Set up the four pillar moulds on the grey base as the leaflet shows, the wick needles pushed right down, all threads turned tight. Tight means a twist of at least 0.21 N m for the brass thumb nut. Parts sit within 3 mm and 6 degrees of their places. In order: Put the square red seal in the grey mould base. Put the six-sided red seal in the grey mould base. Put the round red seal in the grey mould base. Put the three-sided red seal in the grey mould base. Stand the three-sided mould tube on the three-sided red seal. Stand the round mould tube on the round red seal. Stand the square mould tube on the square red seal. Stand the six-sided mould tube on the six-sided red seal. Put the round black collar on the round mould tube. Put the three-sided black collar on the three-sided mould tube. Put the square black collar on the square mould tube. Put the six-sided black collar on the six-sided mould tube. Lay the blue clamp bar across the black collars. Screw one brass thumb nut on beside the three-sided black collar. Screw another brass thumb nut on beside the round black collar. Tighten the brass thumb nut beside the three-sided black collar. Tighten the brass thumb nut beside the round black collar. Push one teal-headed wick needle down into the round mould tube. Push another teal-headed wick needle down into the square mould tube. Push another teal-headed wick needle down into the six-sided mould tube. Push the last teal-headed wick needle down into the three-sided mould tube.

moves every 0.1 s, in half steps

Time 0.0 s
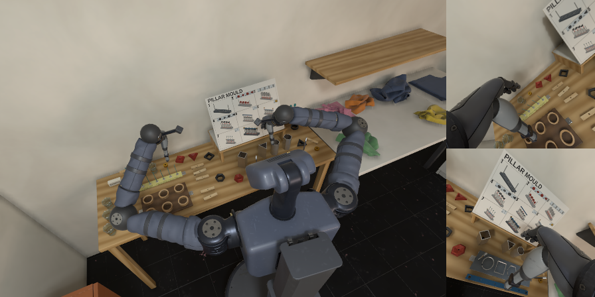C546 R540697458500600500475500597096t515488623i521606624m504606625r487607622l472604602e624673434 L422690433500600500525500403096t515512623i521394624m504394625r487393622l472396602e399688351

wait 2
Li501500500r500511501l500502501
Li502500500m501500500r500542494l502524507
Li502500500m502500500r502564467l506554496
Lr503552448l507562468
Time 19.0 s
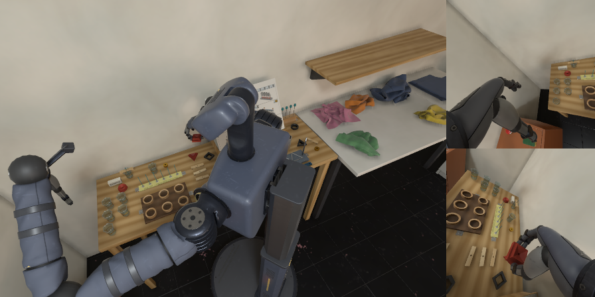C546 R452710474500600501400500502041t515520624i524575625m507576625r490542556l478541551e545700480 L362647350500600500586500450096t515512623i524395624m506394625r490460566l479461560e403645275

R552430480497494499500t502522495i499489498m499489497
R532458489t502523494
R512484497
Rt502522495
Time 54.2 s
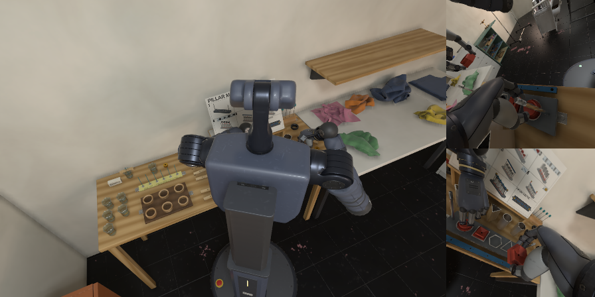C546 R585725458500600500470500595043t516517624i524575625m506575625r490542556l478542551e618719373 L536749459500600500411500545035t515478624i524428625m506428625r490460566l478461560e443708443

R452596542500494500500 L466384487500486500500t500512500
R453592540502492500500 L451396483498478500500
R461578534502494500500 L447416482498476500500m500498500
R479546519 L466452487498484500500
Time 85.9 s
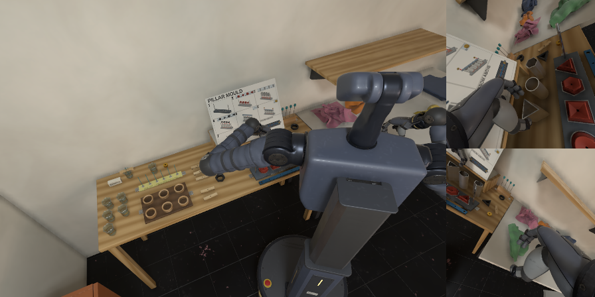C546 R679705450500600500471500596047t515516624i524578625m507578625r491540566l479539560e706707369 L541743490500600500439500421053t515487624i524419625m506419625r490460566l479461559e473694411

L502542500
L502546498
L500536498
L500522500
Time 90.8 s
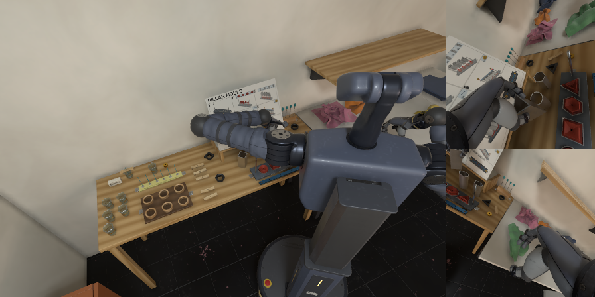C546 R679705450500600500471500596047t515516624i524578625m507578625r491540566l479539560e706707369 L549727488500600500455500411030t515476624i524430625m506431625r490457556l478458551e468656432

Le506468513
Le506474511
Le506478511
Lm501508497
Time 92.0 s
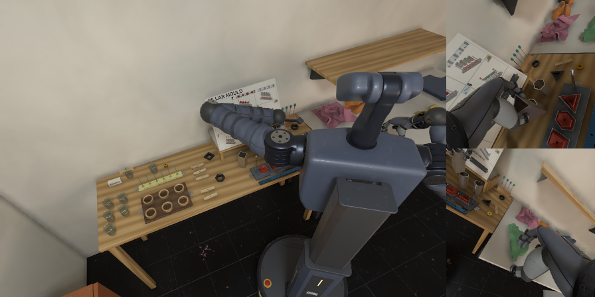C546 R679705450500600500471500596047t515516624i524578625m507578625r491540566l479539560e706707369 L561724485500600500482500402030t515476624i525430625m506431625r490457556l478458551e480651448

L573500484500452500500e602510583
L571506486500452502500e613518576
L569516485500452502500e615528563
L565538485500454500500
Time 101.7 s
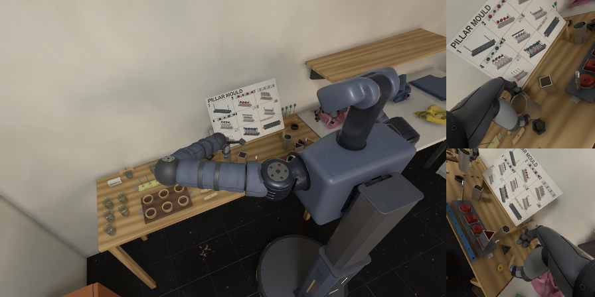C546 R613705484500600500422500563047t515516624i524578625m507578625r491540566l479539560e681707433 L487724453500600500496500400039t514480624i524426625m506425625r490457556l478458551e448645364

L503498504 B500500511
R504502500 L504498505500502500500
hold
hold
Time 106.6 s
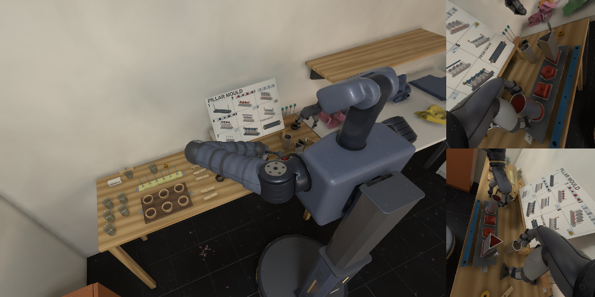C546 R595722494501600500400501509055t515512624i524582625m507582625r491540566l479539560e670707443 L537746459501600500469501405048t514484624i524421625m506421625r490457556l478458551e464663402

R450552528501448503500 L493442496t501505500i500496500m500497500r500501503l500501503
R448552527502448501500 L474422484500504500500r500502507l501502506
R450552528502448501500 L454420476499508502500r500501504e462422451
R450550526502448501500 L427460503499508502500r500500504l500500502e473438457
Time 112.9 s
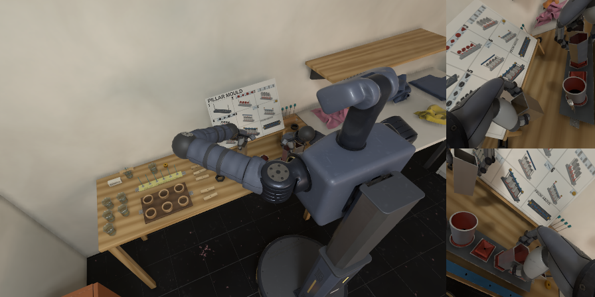C546 R569742473500600500463500593040t515517624i523572626m506572625r489543556l478542551e649725426 L509732473500600500461499408037t515478624i524426626m506426625r490457556l478458551e458645394

R500502500
hold
hold
Rt500517497
hold
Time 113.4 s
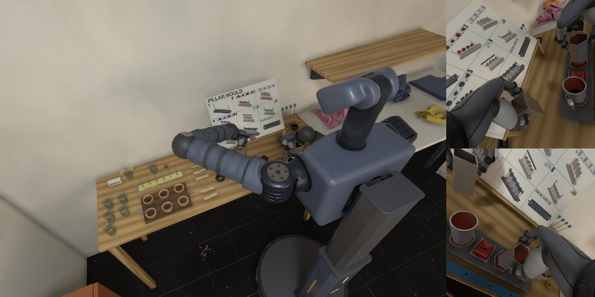C546 R569742473500600500463500593040t515517624i523572626m506572625r489543556l478542551e649725426 L509732473500600500461499408037t515478624i524426626m506426625r490457556l478458551e458645394

hold
R501506503500498500500
R500512504
R501516503
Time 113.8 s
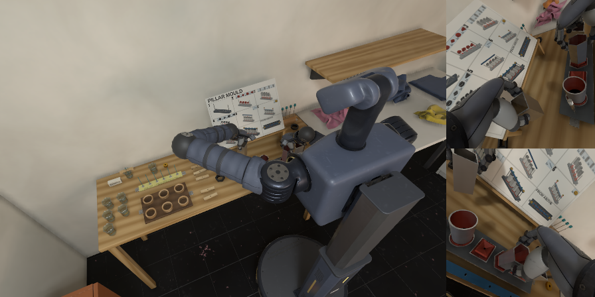C546 R569743473500600500462500592040t514518624i523572626m506572625r489543556l478542551e650725426 L509732473500600500461499408037t515478624i524426626m506426625r490457556l478458551e458645394

R500514500
R501516498
R501516498502500501500
hold
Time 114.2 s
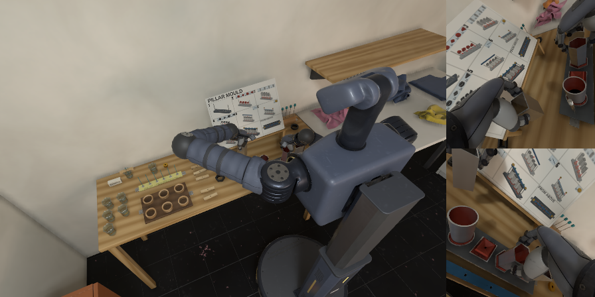C546 R569746473500600500462500592040t514517624i523572625m506572625r489543556l478542551e651725425 L509732473500600500461499408037t515478624i524426626m506426625r490457556l478458551e458645394

hold
hold
Rt502513498i500494499m500494498
Rt501504500i500498500m500498500
Rt500499500i500501500m500501500
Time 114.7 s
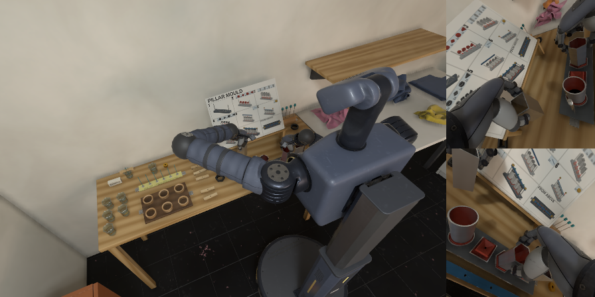C546 R569746473500600501462499592040t514517624i524572626m506572625r489543556l478542551e651725425 L509732473500600500461500408037t515478624i524426626m506426625r490457556l478458551e458645394

R500506500t500498500i500502500m500502500
R500506500t500497500i500504500m500504500
R500498500t500496500i500504500m500504500
R501470498t501491500i500511500m500511500r500500503l501498503
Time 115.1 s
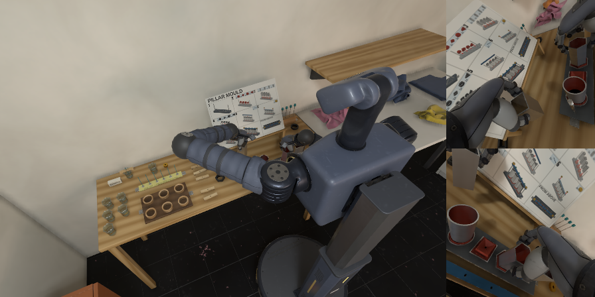C546 R569747473500600500462500592047t514514624i524576626m506576626r489543556l478542551e651725424 L509732473500600500461499408037t515478624i524426626m506426625r490457556l478458551e458645394

R502438501t501495500m500509500r500499503l500499503e486490527 L503494499
R505416516499502502500r501498507l501498505e479486541 L511472497500494500500
R514414534499506502500r500499503l500499504e478484547 L528450494500486500500
R528444568500514504500r500500502l500500502 L561438491500470500500e503508506
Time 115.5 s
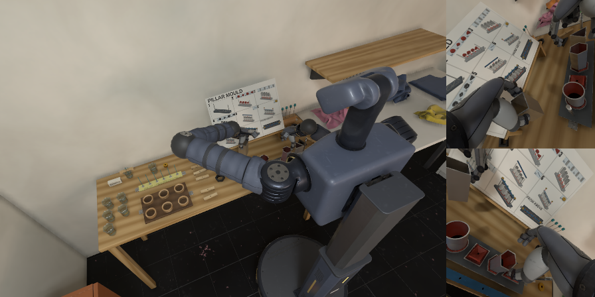C546 R571731477499600500464499593061t515508624i524585626m506585626r490541562l478540556e647723432 L512726472500600500465500406037t515478624i524426626m506426625r490457556l478458551e458643393

R541482600503520506500r500500502l500500502 L591432486500454500500e517514532
R548506617503524506500 L605430484500446500500
R550514621503524508500r500500502 L610430487502446501500
R549522618504524509500r500500502l501500502 L609436485500444500500
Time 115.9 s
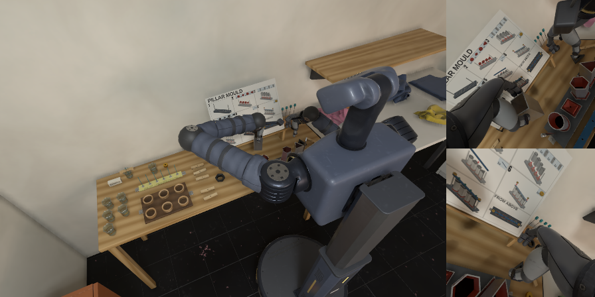C546 R580730500494600502480497598062t515509624i524585626m506585626r490541563l478540558e649719438 L533711469500600500501500400037t515478624i524426626m506426625r490457556l478458551e465644404

R547528614505524507500r500500502 L605450484500446500500e597474600
R545536613506524505500 L587504484500454500500
R544542611506522505500r500499501 L566562489500466500500
R542550610506522505500 L534592495498480499500
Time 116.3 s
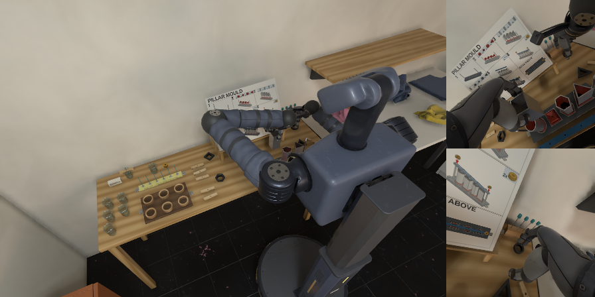C546 R590737525490599506497493600062t515509624i524585626m506585626r490541565l479540559e649717442 L552711466500600501535501406037t515478624i524426626m506426625r490457556l478458551e484646422

R538554605506522505500e489492512 L510596498e527556518
R532566586507518504500e482488522 L498594499e514550507
R525576565505514503500 L498590499e512554502
R515576537504508502500 L501580498e509546500
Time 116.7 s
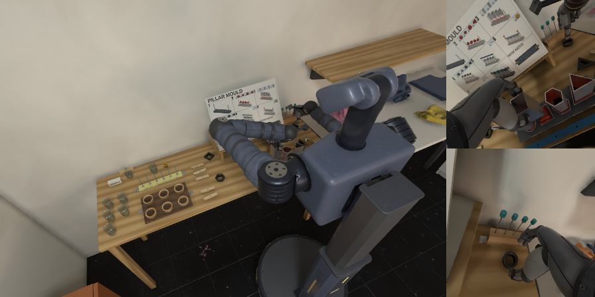C546 R597751545487599511511491599062t515509624i524585626m506585626r490540566l479540559e645714447 L553732466500600500538500407037t515478624i524426626m506426625r490457556l478458551e488658425

R505566512 L501568498
R500540500 L500540500
R497516496 L499514497
R497504496
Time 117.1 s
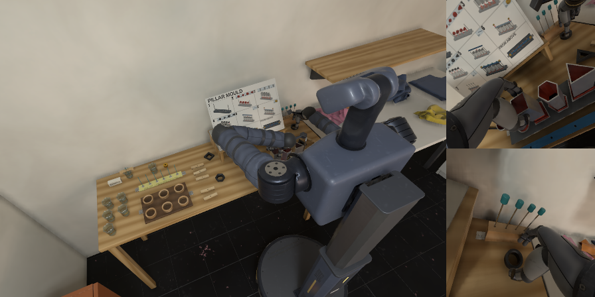C546 R598760546487598512512490599062t515509624i524585626m506585626r490540566l479540559e643715447 L553742466500600500538500407037t515478624i524426626m506426625r490457556l478458551e489664425

L500500500
hold
hold
R500500500
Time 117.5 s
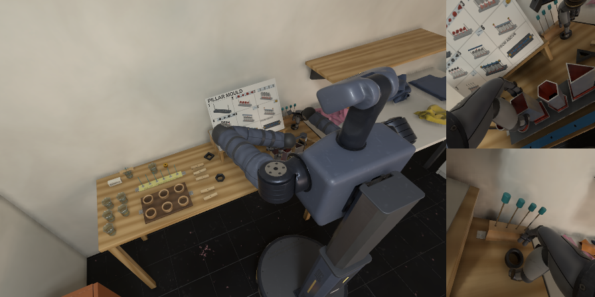C546 R597761546487598512512490599062t515509624i524585626m506585626r490540566l479540559e643715446 L553742466500600500538500407037t515478624i524426626m506426625r490457556l478458551e489664425

hold
R500500500
R500512500 L501506498502500501500
R502526501 L501512498
R500530500 L501516498502500501500
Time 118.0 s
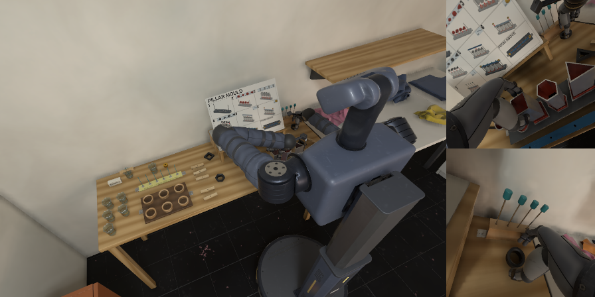C546 R598763546487598512512490599062t515509624i524585626m506585626r490540566l479540559e642715446 L553743466500600501538501407037t515478624i524426626m506426625r490457556l478458551e490665425

R500524500 L501516498
R501514498 L499516497
R501506498 L498516499t503478495
hold
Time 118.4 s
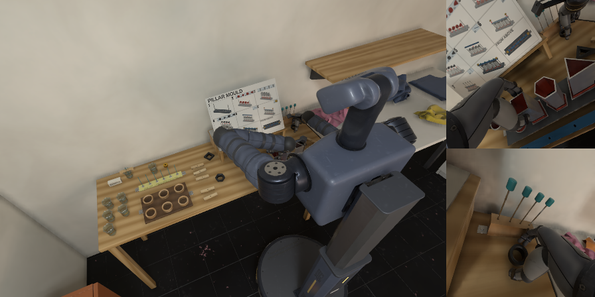C546 R598767546487598512512490599061t515509624i524585626m506585626r490540566l479540559e641715446 L553746466500600502538502407037t515478624i524427625m506426625r490457556l478458551e490667424

hold
hold
L500506500
hold
R501502503t500508500i500492500m500491500 Lt502489498i499506499m500505499
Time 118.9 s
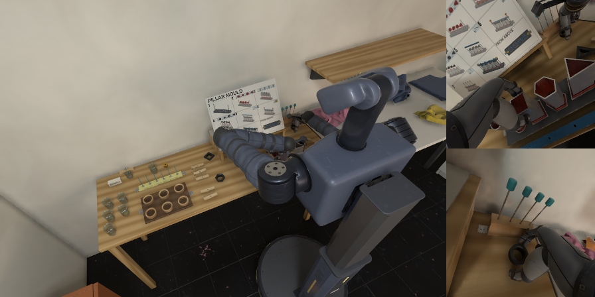C546 R598767546487598512512490599061t515509624i524585626m506585626r490540566l479540559e641715446 L553746466500600502538502407037t515478624i524427626m506426625r490457556l478458551e490667424

R501504503500502500500t500512500i500489500m500488500 L500508500500502500500t501500500i500501500m500501500
Rt501503500i500499500m500499500 Lt500502500i500498500m500499500
R500504500500500500500t501513498i499495499m500495498r500501499l500500499 L500506500498500499500t500502500i500497500m500497500
Rt502524495i499490498m500490497r500500497l500500497 Lt500503500i500496500m500496500
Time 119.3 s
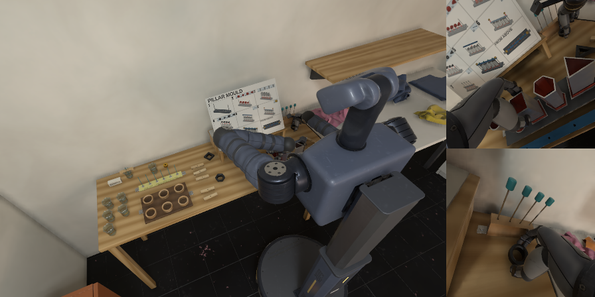C546 R598767546487598512512490599045t515517624i523578625m506577625r490540565l479540559e641715446 L553747466500600501537501407042t515481624i524424626m506424625r490457556l478458551e490668424

Rt503533492i499484497m500484496r500500497 L500500500500498500500t500506500i500495500m500494500r500501502l500501501
Rt502530492i499485497r500500497 L498484499m500496500r500504504l501503503e501488503
Rt502530492i498484497m500485496r500500497l501501498 L496458498m500498500r500501505l501502505e492468503
R500484500t502528492i498485497l501501498 L481432493500506500500r500501503e472450492
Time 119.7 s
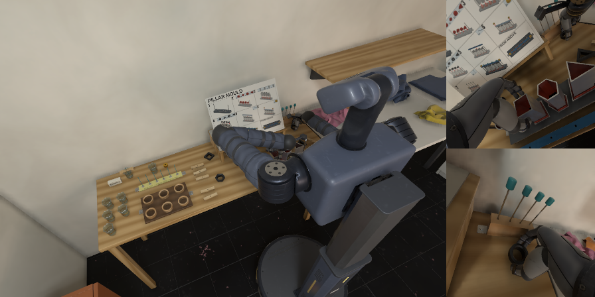C546 R598767546487599512512490599042t515519624i524576625m506576625r490540561l479540556e641715446 L553741465500600501537501407052t515486624i524420626m506420625r490459560l479461555e490664424

R500452500t502526494i498486498m500486497r500500497l501501498 L460416482500514500500r500499505l500500502e444436473
R497412496500498500500t501524494i499488498m500488497l500500498 L436416471500520500500l500500502e420430450
R495384488500496500500t501521495i499489498m500489497r500501497l500500498 L415428460498524499500e403432423
R488374476500492500500t501519496i499491499m500491498l500500498e516492508 L402444454498528499500r500500502l500500502e396440397
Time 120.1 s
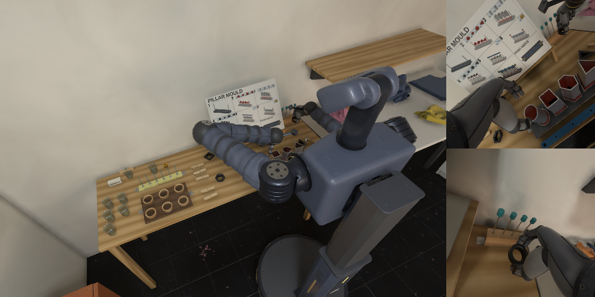C546 R597747545487598512510490599043t515518624i524576625m506576625r490541558l479541553e645714447 L538725459500600501522501402052t515487624i524420626m506420625r490459564l479461557e473650414

R483376460500486500500t501516497i499492499m500492498r500501498l500501498e527488509 L397458451500532500500l500500502e401450374
R475390440500478500500t501515497i499493499 L393470449499532502500r500501501e410462357
R465410419500470500500t501514497m500493498r499501499l500501499 L393478449497532501500r500501501l501500502e426468347
R459434400498466499500t501515497 L400486455498530499500e447480351
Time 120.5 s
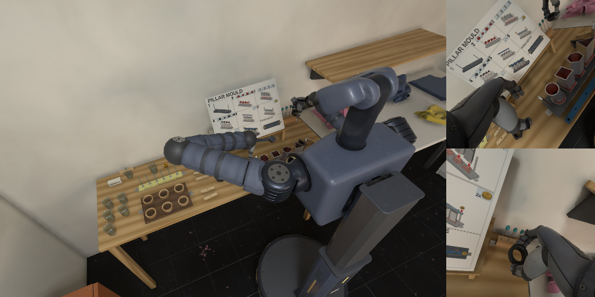C546 R591725530485598510493489599043t515518624i524576625m506576625r490542557l478542552e650713447 L515718448500600500498500400052t515487624i524420626m506420625r490460566l479461559e454641384

R454456388498462499500t501517497i499492499m500492498r499501499 L412492461500526500500e463498366
R448478383498458499500t501520496i499491498m500491497r500502499 L438496472499518502500e481512407
R443490383499454502500t501521496i499490499m500490498 L471498487499510502500
R439500387497454501500 L492500498
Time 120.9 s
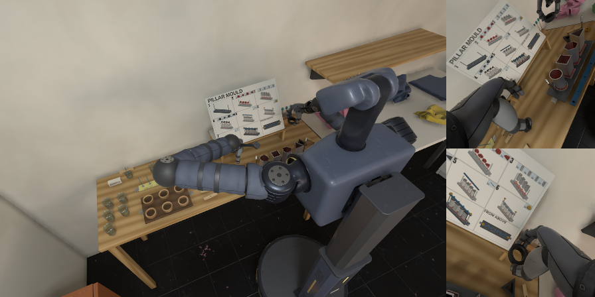C546 R579720505483598505462489592043t515518624i524576625m506576625r490543556l478542551e655715442 L504718443500600500486500401052t515487624i524420626m506420625r490460566l479461560e449642363

R434506389497452501500
R425512392497450501500
R418516397500448500500t501518496
R413524403500448500500
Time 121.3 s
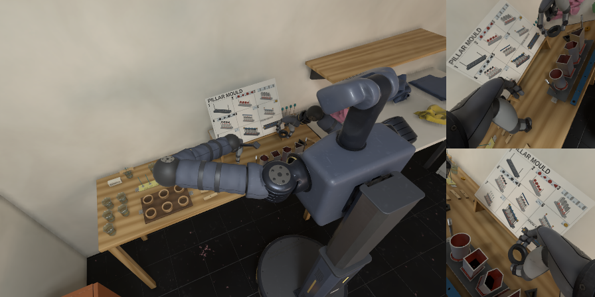C546 R563723482483599499431489572043t515518624i524576626m506576626r490543556l478542551e653718439 L504718443500600500487500401052t515487624i524420626m506420625r490460566l479461560e449642363

R408532412499446502500t501516497i498492498m500491497
R406536420497446501500
R404536424497448501500m500492498
R419538438499456502500t501518497i499492499
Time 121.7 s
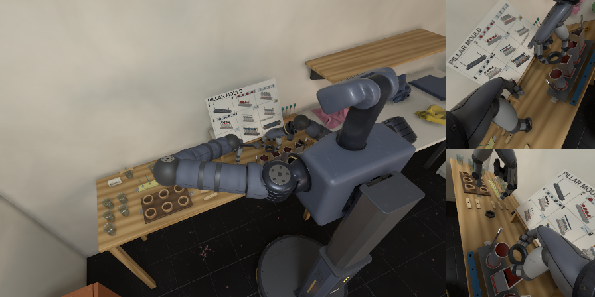C546 R543731464485599491409490540043t515518624i524576625m506576625r490543556l478542551e643719440 L504718443500600500487500401052t515487624i524420626m506420625r490460566l479461560e449642363

R447540459502472501500t502520496i499491499m500491498
R473532479500486500500t502521496i499490499
R491518491499494502500
R498504499499498502500t501520496
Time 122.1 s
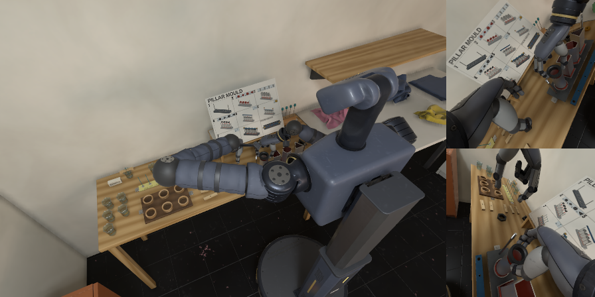C546 R537737459486599490405490530043t516518624i524576625m506576625r490543556l478542551e639720439 L504718443500600500487500401052t515487624i524420626m506420625r490460566l479461560e449642363

L500500500
R500500500t501518496i499491498
hold
hold
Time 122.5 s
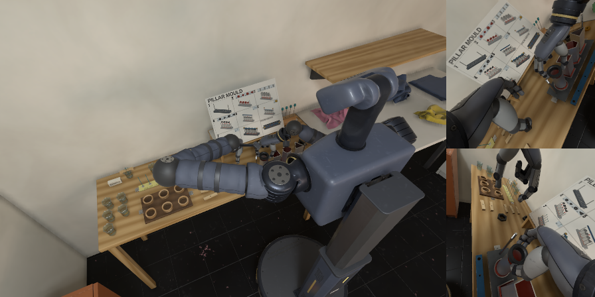C546 R537737459486599490405490530043t515518624i524576625m506576625r490543556l478542551e639720439 L504718443500600500487500401052t515487624i524420626m506420625r490460566l479461560e449642363

hold
R502508501503500499500
R503516499504500497500t501520496
R501520498
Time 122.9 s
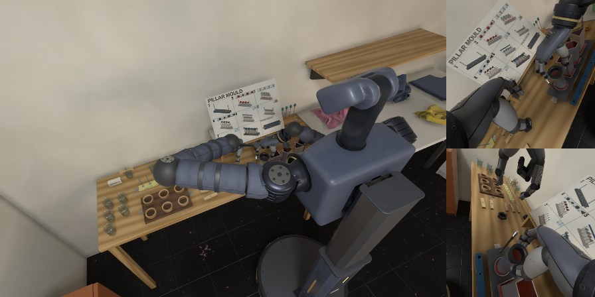C546 R538739459487599491405490530043t515518624i524576625m506576625r490543556l478542551e640720439 L504718443500600500487500401052t515487624i524420626m506420625r490460566l479461560e449642363

R500518500
hold
hold
hold
Rt500515497i499492499m500492498 L472492528501482494500t500503500i500497500m500497500
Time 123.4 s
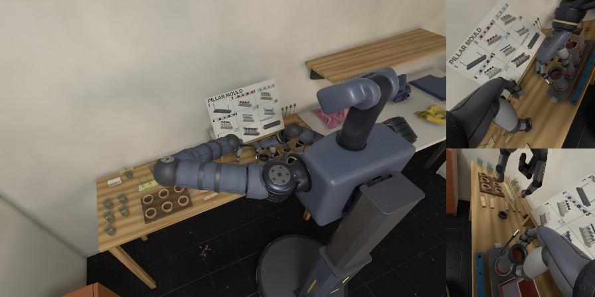C546 R538740460487599492405490530043t515518624i524576625m506576625r490543556l478542551e640721438 L504718443500600500487500401052t515487624i524420626m506420625r490460566l479461560e449642363

Rt500505500i500497500m500497500 L443486558501464489500
Rt500499500i500501500m500501500 L427484575502454488500
Rt500498500i500502500m500502500 L423484579505448487500e505494530
Rt500497500i500504500m500504500 L420486580506446488500e507494535
